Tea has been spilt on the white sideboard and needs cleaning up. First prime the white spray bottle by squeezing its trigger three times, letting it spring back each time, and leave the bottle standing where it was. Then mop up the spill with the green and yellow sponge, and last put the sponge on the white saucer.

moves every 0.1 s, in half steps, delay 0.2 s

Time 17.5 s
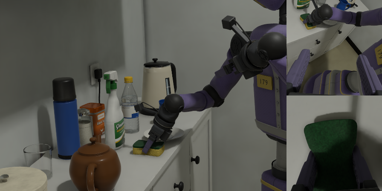C513 R497624595451585517532500595046e558588629 L552545521468537587585471544068e605569474

R510442522500502500500e493488513
R517434538500506500500e501484525
R527452562500506500500e520474545
R535476584500506500500e546468560
R539488593502506500500e562468559
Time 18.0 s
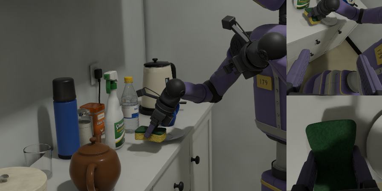C513 R501611604451586518535500594046e560583636 L552545521468537587585471544068e605569474

R539498591502506500500e571474546
R535512582500506500497e570484528
R530526569502506500500
R520534547
R512538525
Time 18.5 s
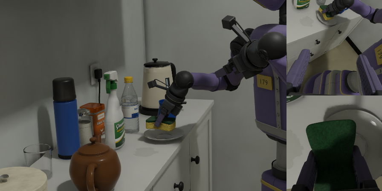C513 R510613627452585521540500592044e580577647 L552545521468537587585471544068e605569474

R508534512500502500500
R505528505
R504516503
hold
hold
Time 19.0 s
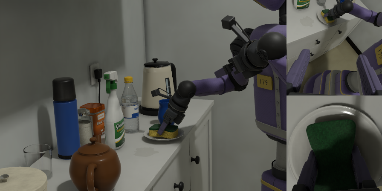C513 R511621631452585521541500591044e584578647 L552545521468537587585471544068e605569474

hold
hold
hold
hold
hold
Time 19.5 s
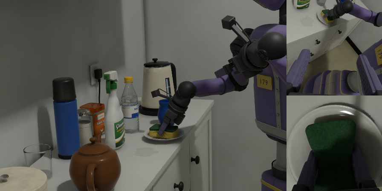C513 R511621631453585521541500591044e584578647 L552545521468537587585471544068e605569474

R500500500500500500523
hold
hold
hold
R504486499
